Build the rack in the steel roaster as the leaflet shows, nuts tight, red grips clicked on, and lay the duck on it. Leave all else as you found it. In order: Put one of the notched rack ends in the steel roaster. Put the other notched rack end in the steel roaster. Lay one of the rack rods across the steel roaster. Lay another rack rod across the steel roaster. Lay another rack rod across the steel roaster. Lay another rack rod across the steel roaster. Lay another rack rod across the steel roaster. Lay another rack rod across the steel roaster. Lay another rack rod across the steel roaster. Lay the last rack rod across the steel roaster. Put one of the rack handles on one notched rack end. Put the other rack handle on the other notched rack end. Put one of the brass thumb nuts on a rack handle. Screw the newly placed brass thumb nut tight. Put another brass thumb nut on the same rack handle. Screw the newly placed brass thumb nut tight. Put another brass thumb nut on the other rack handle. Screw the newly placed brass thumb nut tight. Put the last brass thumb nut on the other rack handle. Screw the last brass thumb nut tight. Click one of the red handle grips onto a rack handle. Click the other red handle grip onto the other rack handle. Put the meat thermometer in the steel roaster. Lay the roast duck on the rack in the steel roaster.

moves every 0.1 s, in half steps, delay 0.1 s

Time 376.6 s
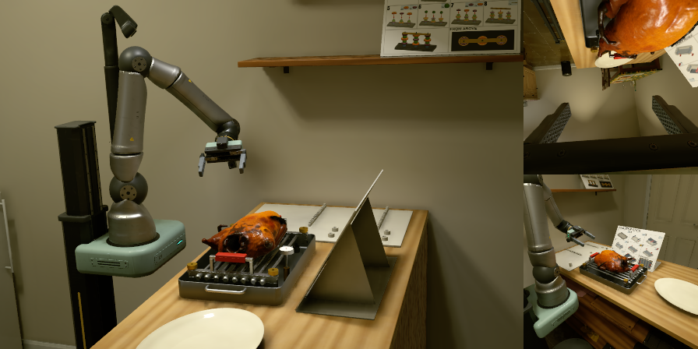C513 R463606718492540409599494489110e403526743

hold
hold
hold
hold
hold
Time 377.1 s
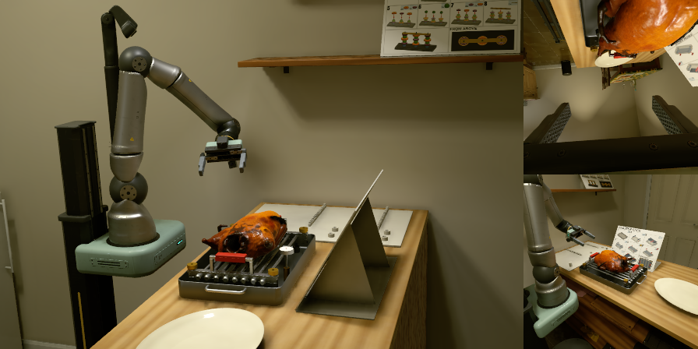C513 R463606718492539408599494489110e403526743

hold
hold
hold
hold
hold
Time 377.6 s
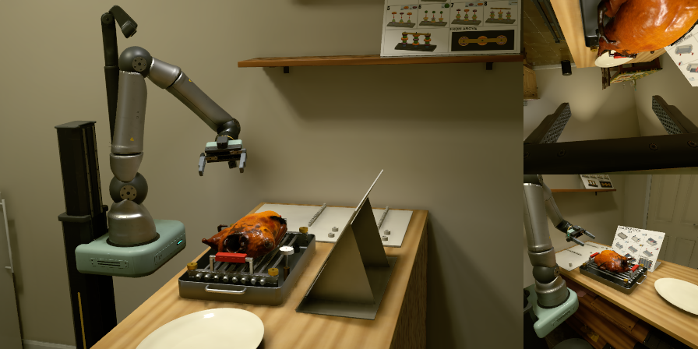C513 R463606718492539408599494489110e403526744

done
